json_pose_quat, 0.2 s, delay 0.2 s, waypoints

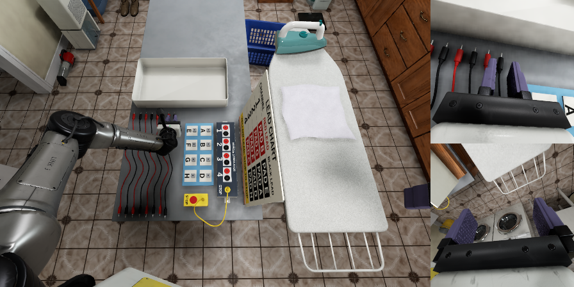R 355 -376 477, 0 0 -100, 0 -100 0, 94. L 564 335 48, 84 28 -46, 31 -95 0, 21. Head 17 69. Camera 213 16 849, 34 11 -93, 30 -96 0
{"right": {"position": [0.355, -0.376, 0.477], "rotation": [0.000, -1.000, -0.001, 0.000], "gripper": 0.094}, "left": {"position": [0.564, 0.335, 0.048], "rotation": [0.083, -0.843, -0.133, -0.514], "gripper": 0.021}, "head": [0.301, 1.201]}

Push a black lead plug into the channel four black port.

{"right": {"rotation": [0.000, -1.000, 0.002, 0.000]}, "left": {"position": [0.578, 0.340, 0.038], "rotation": [0.081, -0.846, -0.133, -0.511], "gripper": 0.017}, "head": [0.303, 1.201]}
